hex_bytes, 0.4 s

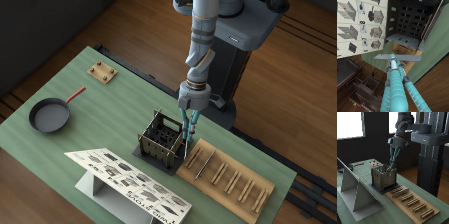R 102 991 460, -6 88 -48, -41 42 81, 6. Base. Camera 1960, 3 87 49, 100 -3 0

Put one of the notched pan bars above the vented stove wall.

90A8AA7D98DD6A8501FF2800800800
